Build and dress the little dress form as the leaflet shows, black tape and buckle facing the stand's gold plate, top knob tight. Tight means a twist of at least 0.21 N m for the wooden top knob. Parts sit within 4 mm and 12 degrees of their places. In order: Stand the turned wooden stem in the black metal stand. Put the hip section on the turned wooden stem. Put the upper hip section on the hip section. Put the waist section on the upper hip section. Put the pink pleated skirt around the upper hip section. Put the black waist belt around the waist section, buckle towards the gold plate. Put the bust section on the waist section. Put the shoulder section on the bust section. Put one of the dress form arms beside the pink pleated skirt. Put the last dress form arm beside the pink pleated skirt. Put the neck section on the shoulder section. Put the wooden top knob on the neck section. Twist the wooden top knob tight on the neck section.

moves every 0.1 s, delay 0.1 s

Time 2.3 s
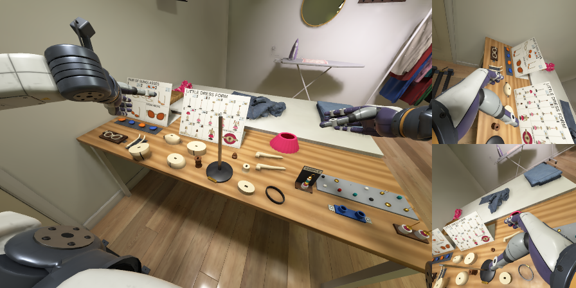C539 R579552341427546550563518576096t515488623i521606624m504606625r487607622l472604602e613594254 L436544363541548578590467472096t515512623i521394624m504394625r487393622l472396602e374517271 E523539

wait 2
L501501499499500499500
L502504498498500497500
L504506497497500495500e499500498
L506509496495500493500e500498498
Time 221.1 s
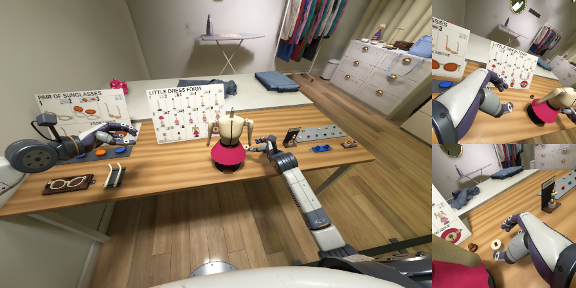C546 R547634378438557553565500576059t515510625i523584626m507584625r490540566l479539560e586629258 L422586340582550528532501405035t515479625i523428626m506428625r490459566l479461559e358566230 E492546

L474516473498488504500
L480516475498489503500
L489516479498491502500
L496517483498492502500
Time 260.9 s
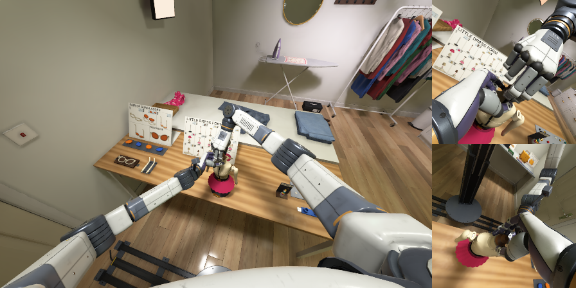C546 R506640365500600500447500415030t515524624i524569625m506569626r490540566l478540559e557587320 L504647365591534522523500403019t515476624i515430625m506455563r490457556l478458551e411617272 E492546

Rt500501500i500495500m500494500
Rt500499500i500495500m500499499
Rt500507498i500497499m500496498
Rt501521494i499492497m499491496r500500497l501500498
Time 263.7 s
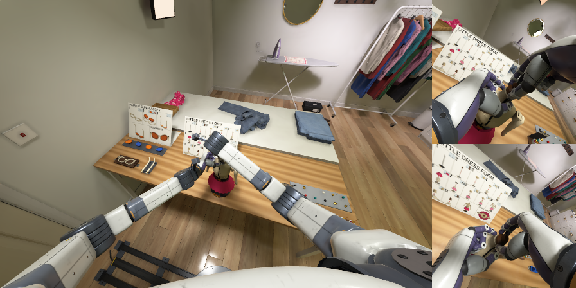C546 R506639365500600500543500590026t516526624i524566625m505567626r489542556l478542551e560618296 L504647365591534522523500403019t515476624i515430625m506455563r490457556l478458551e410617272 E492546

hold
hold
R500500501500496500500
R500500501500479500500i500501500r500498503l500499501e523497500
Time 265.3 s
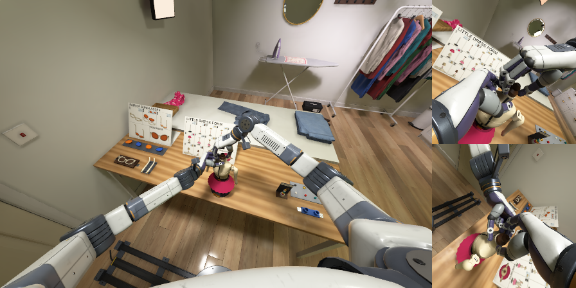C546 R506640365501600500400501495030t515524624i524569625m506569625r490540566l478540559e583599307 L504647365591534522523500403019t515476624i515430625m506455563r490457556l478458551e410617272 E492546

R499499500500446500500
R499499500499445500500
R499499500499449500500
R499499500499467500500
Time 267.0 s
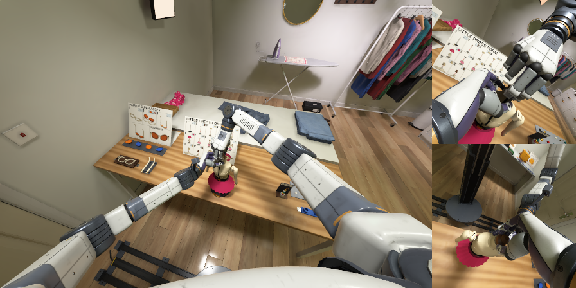C546 R506640365500600500446500416020t515528624i524562625m506564625r490540563l479540557e558587320 L504647365591534522523500403019t515476624i515430625m506455563r490457556l478458551e410617272 E492546

R501500500500552500500m500484493r500500497l500500498e550524478
R500500501500554501500r500500497l500501498
R500501501500554501500
R500501501501554500500r500501497l500501498
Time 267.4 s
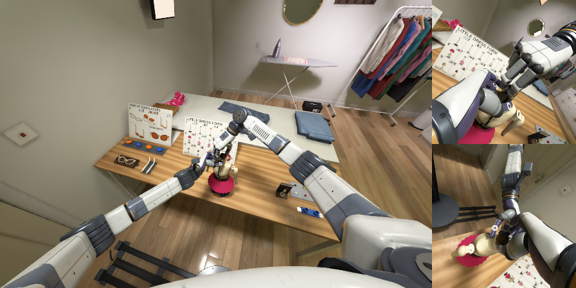C546 R506640365501600500406501465020t514528624i523562626m506564625r490540560l479540554e574595313 L504647365591534522523500403019t515476624i515430625m506455563r490457556l478458551e410617272 E492546

R501501501501554500500
R501501500501555501500
R501501500500554501500r500501499l500501499
R501501500500553500500
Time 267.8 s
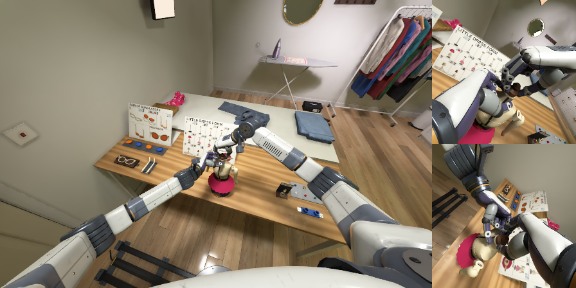C546 R506640365500600500408500538020t514528624i523562626m506564625r490541557l478541552e587602303 L504647365591534521523500403019t515476624i515430625m506455563r490457556l478458551e411617272 E492546

R500501500500554500500
R500501500500554500500r499501499
R500501500500554499500
R500501500500554499500
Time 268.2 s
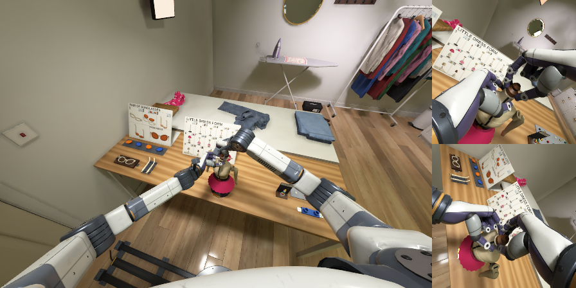C546 R506640365499600500458499591020t514528624i523562626m506564625r490542556l478542551e584610297 L504647365591534521523500403019t515476624i515430625m506455563r490457556l478458551e410617272 E492546

R500501500499555499500
R500501499499551499500
R500501499499534498500
hold
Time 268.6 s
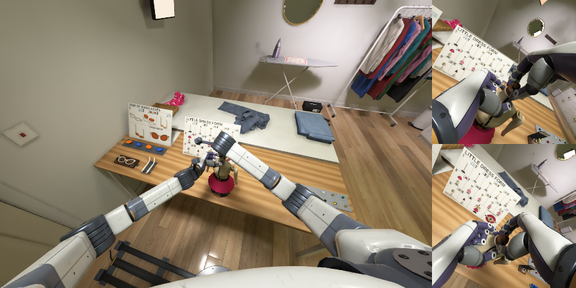C546 R506640365499600500530500595020t514528624i523562626m506564625r490542556l478542551e566616297 L504647365591534522523500403019t515476624i515430625m506455563r490457556l478458551e411617272 E492546

hold
hold
Rt502516495i499491497m499491497
Rt499500500i500499500m500499500
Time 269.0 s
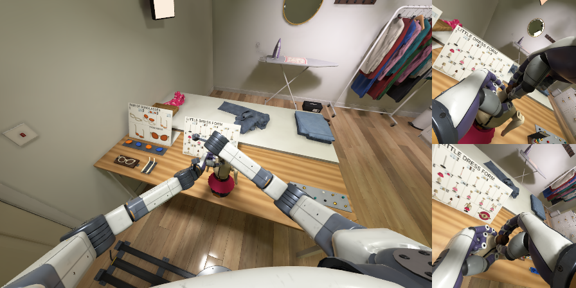C546 R506640365500600500542500591020t514528624i523562626m506564625r490542556l478542551e562616298 L504647365591534522523500403019t515476624i515430625m506455563r490457556l478458551e410617272 E492546

R500500499500500500500t500498500i500502500m500502500
Rt500496500i499504500m500504500
R500501499t500496500i499504500m500504500
Rt500497500m500503500
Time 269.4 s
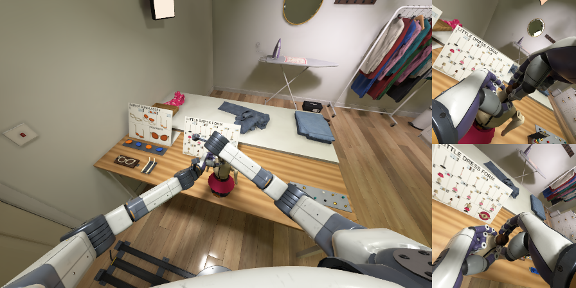C546 R506640365500600501542500591027t513524624i523566626m506567625r490542556l478542551e562617297 L504647365591534522523500403019t515476624i515430625m506455563r490457556l478458551e410617272 E492546

Rt500499500m500501500
hold
R500500501500489500500
R500500501500469500500
R501501500499453499500t501501500i500502500r500499502l500499502e547490499
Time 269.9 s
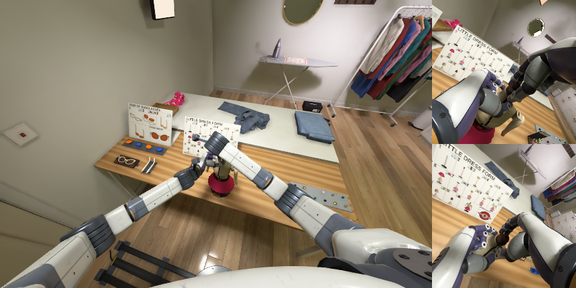C546 R506640365500600501538500593031t513523624i523568626m506569626r490542556l478542551e563617297 L504647365591534522523500403019t515476624i515430625m506455563r490457556l478458551e411617272 E492546

R501500500500447500500r500499504
R501500500500446500500t501501500i501501499l501498505
R500500500500446501500r500499506l500499504
R499500500499446501500l500500503
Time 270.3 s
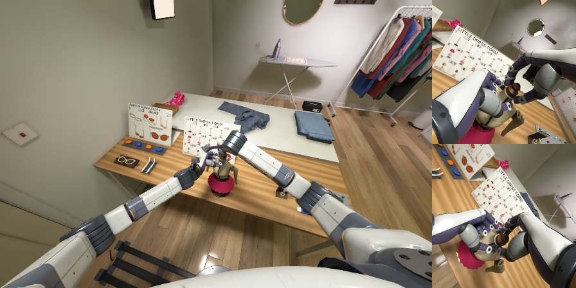C546 R506640365501600500470500595031t514523624i523569626m506569626r490541559l478541554e580611297 L504647365591534522523500403019t515476624i515430625m506455563r490457556l478458551e410617272 E492546

R500499501499445501500r500500504l500500502
R500499501500446501500r500500502
R500500501500446501500r500500502l501500501
R500500501499446501500l501500501
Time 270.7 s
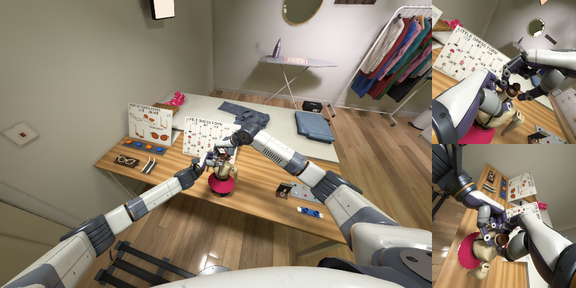C546 R506640365501600500413501549030t514524624i524569625m506569626r490540565l478540558e588602302 L504647365591534522523500403019t515476624i515430625m506455563r490457556l478458551e410617272 E492546

R500499501499446501500
R499499501499446501500l500499501
R499500500500446501500
R499500500500445500500
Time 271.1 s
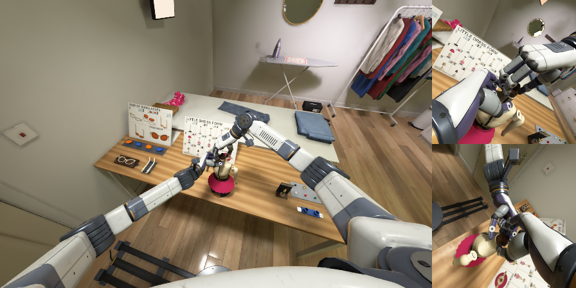C546 R506640365501600500403501477030t514524624i524569625m506569626r490540566l479540559e579596311 L504647365591534522523500403019t515476624i515430625m506455563r490457556l478458551e410617272 E492546

R499500500500446499500
R499499500499457499500
R500499500499477499500
hold
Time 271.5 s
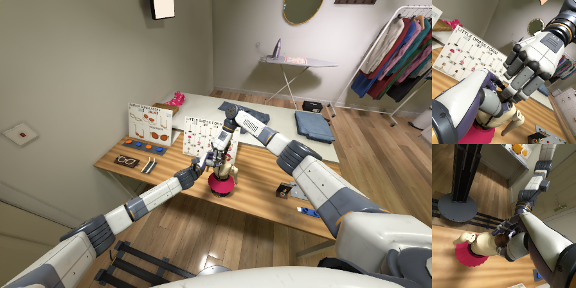C546 R506640365499600500442500419030t514524624i524569625m506569626r490540566l478539559e560587320 L504647365591534522523500403019t515476624i515430625m506455563r490457556l478458551e410617272 E492546

hold
Rt501504501i500496501m500495500
hold
Rt500505500i500495500m500494500
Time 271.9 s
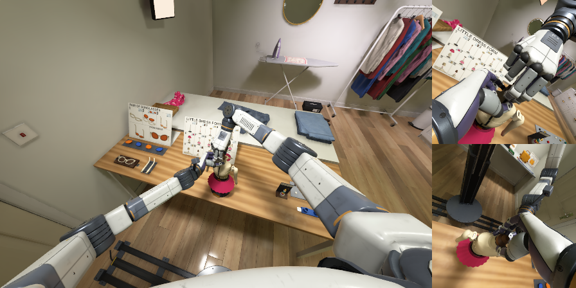C546 R506640365500600500447500415029t515524624i524568625m506568626r490540566l478539559e557586321 L504647365591534522523500403019t515476624i515430625m506455563r490457556l478458551e410617272 E492546

Rt500501499i500493499m500500499
Ri500495499
Rt501514496i499494498m500492497r500500499l501500499
Rt502525493i498490497m500487496r500500497l501500497
Rt502522494
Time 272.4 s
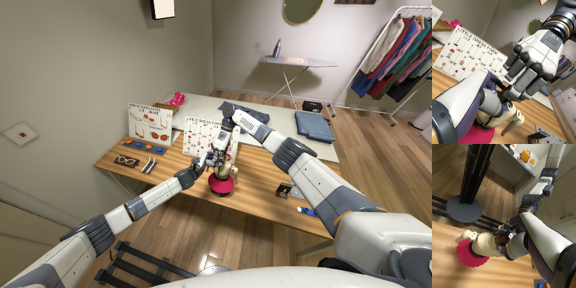C546 R506640365500600500447500415022t515527624i525563626m506566625r490540566l478539559e558586321 L504647365591534522523500403019t515476624i515430625m506455563r490457556l478458551e410617272 E492546

R500500500500511500500t502524492i498489496m499487495r500500497l501501497
R500501500500531500500r500500497
R500501500500547500500t503526491i497488496m499486494l500501498
R501501500500554501500i497489496r500500497l500500498e551524476
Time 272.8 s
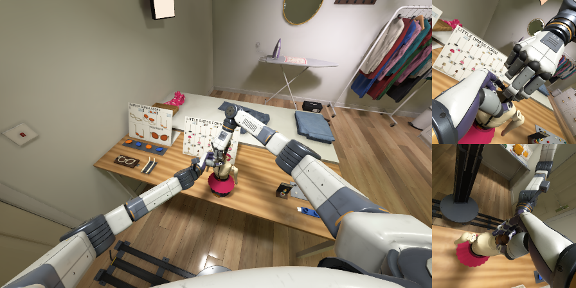C546 R506640365501600500433500426020t515528624i525562625m506565625r490540562l479540555e563589319 L504647365591534522523500403019t515476624i515430625m506455563r490457556l478458551e411617272 E492546

R501501501501555501500t503529489i497487495m499485493l500500498
R500501501501554500500t504532488i497485495m499483493r500501497l500501498
R500501501500553500500t504533486i497484494m500482492l500501498
R501501501500553501500r500501498
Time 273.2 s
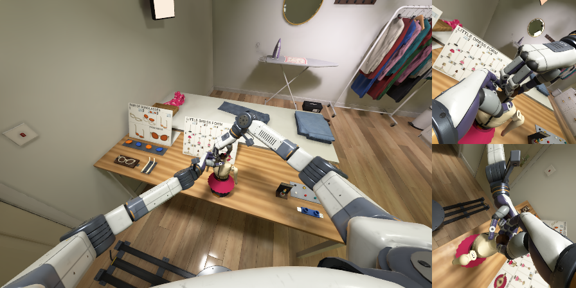C546 R506640365501600500400501492020t515529624i524563625m505565625r490540559l478541553e582597309 L504647365591534522523500403019t515476624i515430625m506455563r490457556l478458551e410617272 E492546

R501501501500552501500r500501498l500501499
R501501500500551500500t502532487i498483494
R501501500500552500500
R500501500500553500500r500502499
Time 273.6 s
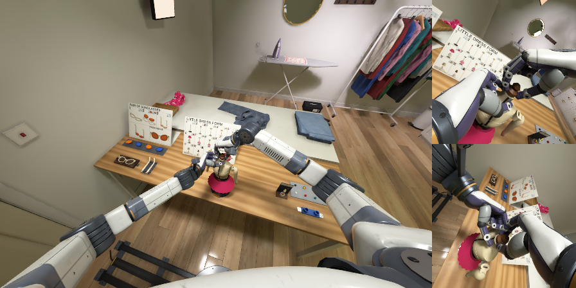C546 R506640365500600500420500560020t516529624i524563625m507565625r490541556l478542551e589602301 L504647365591534521523500403019t515476624i515430625m506455563r490457556l478458551e410617272 E492546

R500501500500554500500
R501501500500555499500
R501501500500555499500
R501501500500554499500
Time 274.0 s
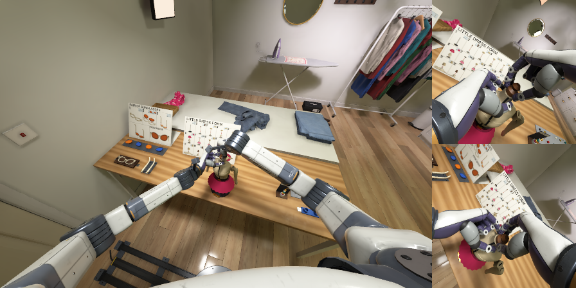C546 R506640365499600500482500598020t516529624i525563625m507565625r490543556l478542551e580611298 L504647365591534522523500403019t515476624i515430625m506455563r490457556l478458551e410617272 E492546

R500501500500546499500t501520493i498490497m499489496
R500501500499527499500t500504499i500498499m500498499
Rt500498500i500502500m500502500
Rt500497500i500504500m500503500
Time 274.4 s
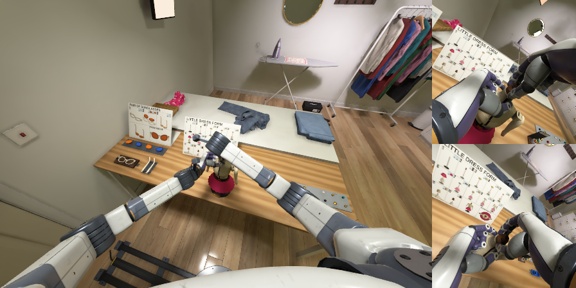C546 R506640365499600500541500591021t516528624i525563625m507566626r490543556l478542551e564615299 L505647365591534522523500403019t515476624i515430625m506455563r490457556l478458551e411617272 E492546

Rt500496500i499506500m500505500r500499501l500499501
R500500500i499505500m499504500r500499502l500500503
Rt499498500i499503500m499501500r500498506l500499504
Rt499500500i499500500m499499500r500499504l501498506
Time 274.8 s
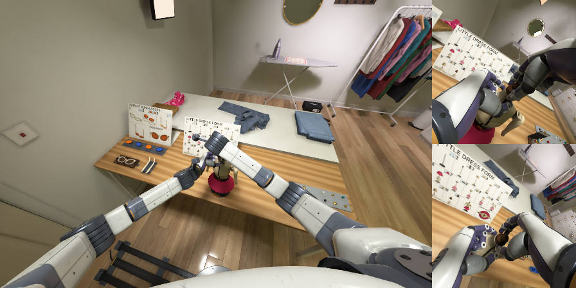C546 R506640365500600500542500591031t516524624i525569625m507571626r490542557l478542552e563615299 L504647365591534522523500403019t515476624i515430625m506455563r490457556l478458551e410617272 E492546

R500500500500492500500m500498500r500499506
R500500501500473500500r500499505l500500502e529494499
R500501500500455500500r500499503l500500502
R501500500500448500500r500500502
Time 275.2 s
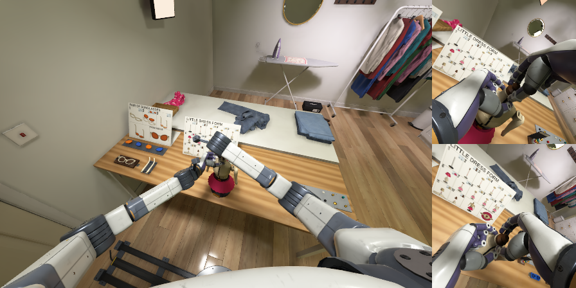C546 R506640365500600500528500596030t515524624i524569625m506569626r490540564l478540558e568615299 L505647365591534522523500403019t515476624i515430625m506455563r490457556l478458551e411617272 E492546

R501500499500446500500
R500499500500445501500l501499501
R499500501500445501500
R500500501500447501500
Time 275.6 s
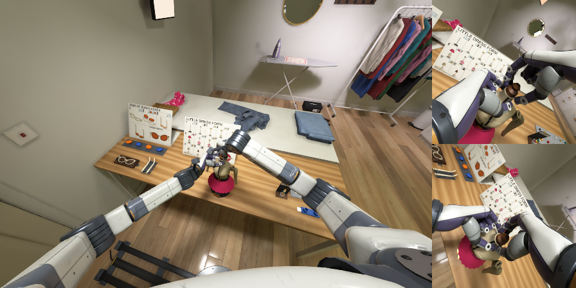C546 R506640365501600500456501590030t515524624i524569625m507569626r490540566l479539560e584608298 L504647365591534522523500403019t515476624i515430625m506455563r490457556l478458551e410617272 E492546

R500499501500448501500
R500499501499449501500
R500499502499448501500
R499499501499447501500
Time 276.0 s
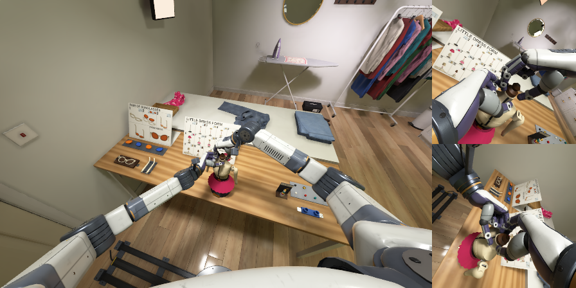C546 R506640365502600500407501538030t515524624i524569625m507569626r490540566l479539560e589600304 L504647365591534522523500403019t515476624i515430625m506455563r490457556l478458551e410617272 E492546

R499499501500447501500
R499500500500447501500
R499500500500446500500
R499500500499446500500
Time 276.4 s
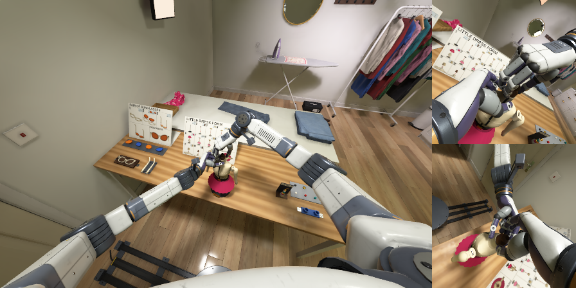C546 R506640365500600501406500465030t515524624i524569625m507569626r490540566l479539560e577594313 L504647365591534522523500403019t515476624i515430625m506455563r490457556l478458551e410617272 E492546

R499499501499450500500
R500499501499469499500
R500499500500488499500
hold
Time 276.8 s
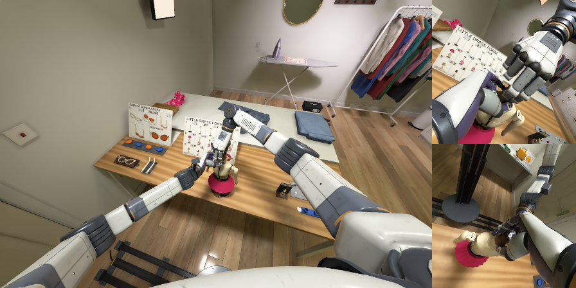C546 R506640365499600500445499416030t515524624i524569625m507569626r490540566l479539560e559586320 L505647365592534522523500403019t515476624i515430625m506455563r490457556l478458551e411617272 E492546

Rt500505500i500495500m500494500
hold
R500501501t500502500i500495500m500494500
Rt500499500i500495500m500499499
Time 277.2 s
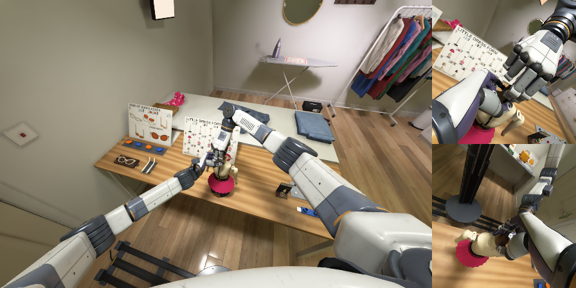C546 R506640365500600500446500416025t515526625i524566626m507566626r490540566l479539560e558586321 L504647365591534522523500403019t515476624i515430625m506455563r490457556l478458551e410617272 E492546

Rt501509498i499496499m499495498l500500499
Rt502523493i498491497m499489495r500500497l500500498
Rt504534487i497485494m499484493l500500497
Rt503525492i498488496m500488495r500500497l501500497
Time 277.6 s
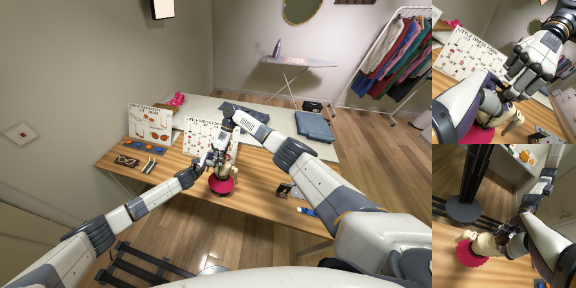C546 R506640365500600500446500416021t515528624i524564625m506564625r490540564l479539558e558586321 L504647365591534522523500403019t515476624i515430625m506455563r490457556l478458551e410617272 E492546

R500500500500504500500t503523492r500500497
R499500500500522500500l501501497
R500501500500542500500r500500497
R501501500500553500500e554522478
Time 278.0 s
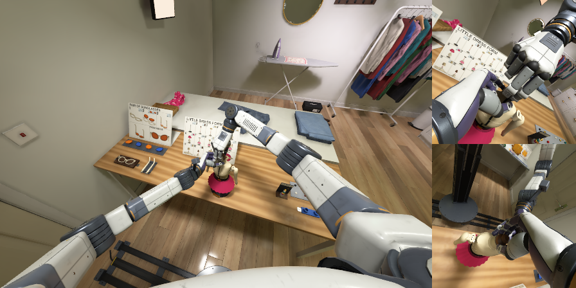C546 R506640365500600500431500427021t515528624i524564625m506564625r491540561l480540555e561587320 L505647365591534522523500403019t515476624i515430625m506455563r490457556l478458551e411617272 E492546

R501501500500554500500t503526491i498487496m499487495r499500497l500500498
R500501501500554500500t504529489i498485495m499485494l500500498
R500501501501554500500t505532487i498484494m499484493r500501498
R501501500501553500500i497484494l500501499
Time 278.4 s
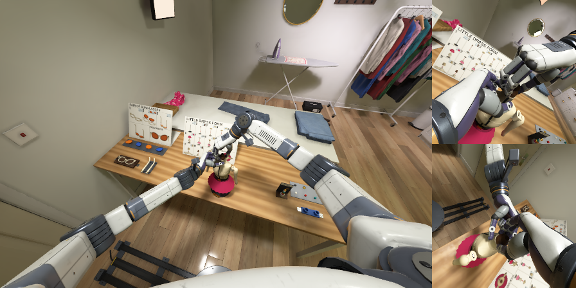C546 R506640365501600500400501494020t514528624i524564625m506564625r490540558l479540553e581595311 L504647365591534522523500403019t515476624i515430625m506455563r490457556l478458551e410617272 E492546

R501501500501552501500t504532487
R500501500500552501500r499501499l500501499
R500501501500551500500
R500501501500552500500
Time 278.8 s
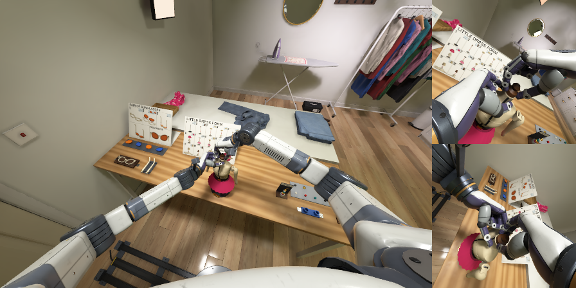C546 R506640365500600500421500561020t515529624i524564625m505564625r490541557l479541551e591600302 L504647365591534521523500403019t515476624i515430625m506455563r490457556l478458551e410617272 E492546

R501501501500554500500r500502499l500501499
R501501501500555500500
R501501501500554499500
R501501501500554499500
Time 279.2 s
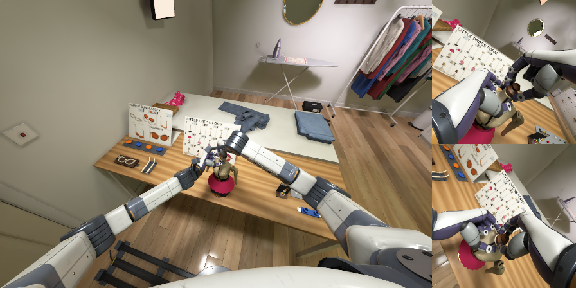C546 R506640365499600500484500599020t515529624i524564625m505564625r490543556l478542551e583608299 L504647365591534522523500403019t515476624i515430625m506455563r490457556l478458551e411617272 E492546

R501501500500552499500
R501500500500535499500t501525491i498486495m501488495
R501500500500515499500t500522493i498488496m501490496
hold
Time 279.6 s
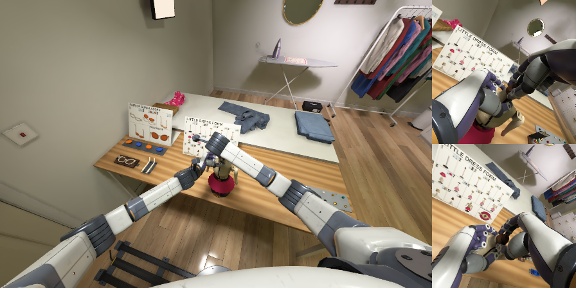C546 R506640365500600501541499591020t515529624i525564625m506564625r490543556l478542550e566614300 L505647365592534521523500403019t515476624i515430625m506455563r490457556l478458551e411617272 E492546

hold
Rt501520494i498490497m500491497
Rt500508498i499496499m500497499
Rt500499500i500501500m500501500
Rt500497500i500503500m500503500
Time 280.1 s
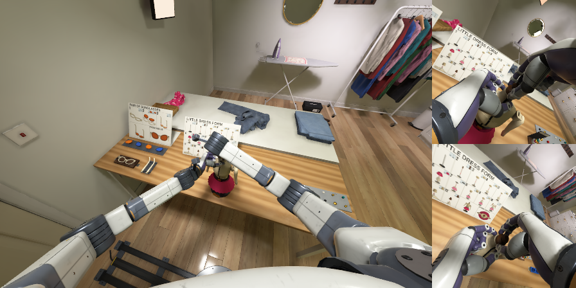C546 R506640365500600501542499591022t516528624i525565625m506564625r490543556l478542550e564614300 L504647365591534522523500403019t515476624i515430625m506455563r490457556l478458551e411617272 E492546

R500501500t500496500i500504500m500504500
hold
Rt500498500r500499501l500499501
Ri499501500m500501500r500499502l501497503
R500500500500498500500t500501500r500498506l500499504
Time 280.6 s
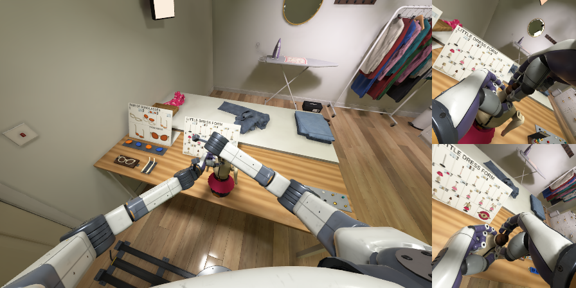C546 R506640365501600501542499591030t515523624i525569626m506569625r490543556l478542551e564614300 L504647365591534522523500403019t515476624i515430625m506455563r490457556l478458551e410617272 E492546

R500500500499481500500r500499504l501498504
R500500501499462500500r500497504l501499505e539491499
R501500501500450500500r500498504
R501500500500446501500l500500503
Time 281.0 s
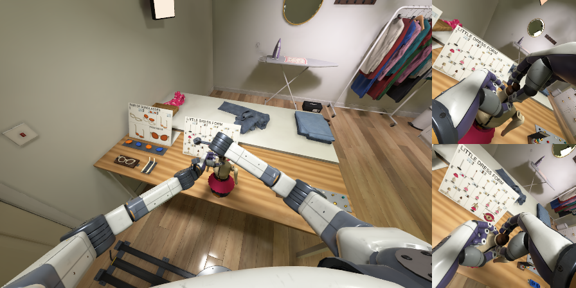C546 R506640365501600500518500598030t516524624i524569626m506569625r490540561l479539556e572613300 L505647365591534522523500403019t515476624i515430625m506455563r490457556l478458551e411617272 E492546

R500500499500445501500
R500499500500445501500r500501501l500500501
R500499501500447501500r500501501
R501500501500448501500r500501501
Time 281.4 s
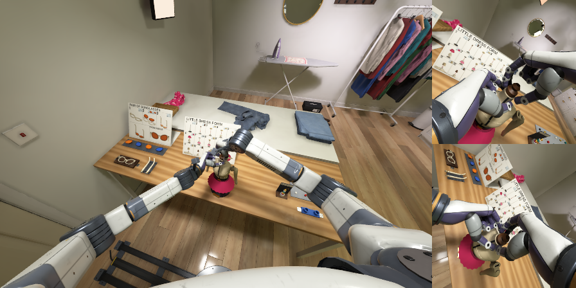C546 R506640365501600500446501584030t516524624i524569626m506569625r490539565l479539559e587605300 L504647365591534522523500403019t515476624i515430625m506455563r490457556l478458551e410617272 E492546

R500500501500448501500
R500499502499448501500
R499499501499448501500
R499499501499447501500
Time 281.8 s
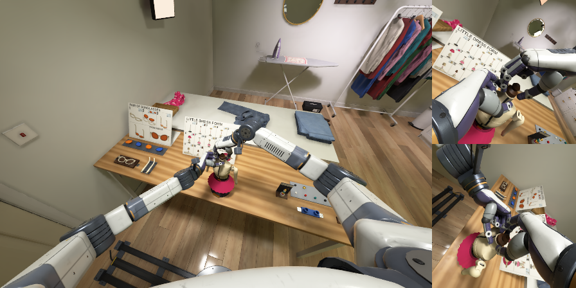C546 R506640365501600500404501527030t516524624i524569626m506569625r490540566l479539559e589597306 L504647365591534522523500403019t515476624i515430625m506455563r490457556l478458551e410617272 E492546

R499500501500446501500
R500500501500445500500
R500500500500446500500
R499499500500446499500
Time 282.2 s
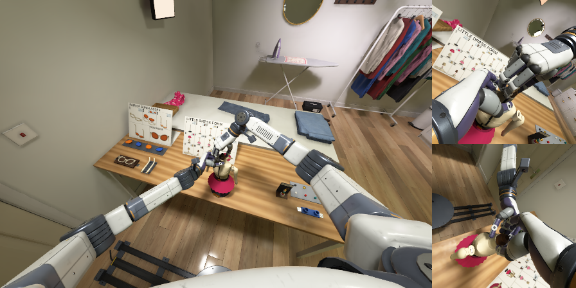C546 R506640365500600501411500455030t516524624i524569626m506569625r490540566l479539559e574592315 L504647365591534522523500403019t515476624i515430625m506455563r490457556l478458551e410617272 E492546

R499499500499461499500
R500499500499482499500
R502500500500495499500
Rt499502500i500497500m500497500
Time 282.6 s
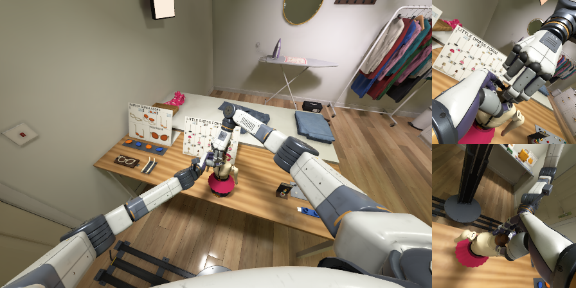C546 R506640365499600500446499416030t516524624i524569626m506569625r490540566l479539559e559585321 L505647365592534521523500403019t515476624i515430625m506455563r490457556l478458551e411617272 E492546

Rt499505500i500494500m500495500
Rm500495500
Rt500499500i500494500m500499500
Rt501509498i499496499m500495498
